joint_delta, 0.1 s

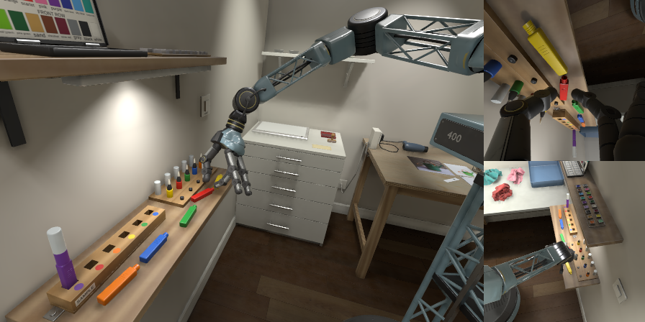R joints 74 79 59 99 121 -34 42, 712 -271 49, 33 35 -88, -78 63 -4, 25, tips 0 -25 176, 30 125 157, 0 23 178, -30 125 157. Torso joints 692. Base. Camera 646 447 443, -3 -91 -41, -100 0 7

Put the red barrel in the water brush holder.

R497498496501497505506501t500500500i500501500m500500500r500500500 B500500500
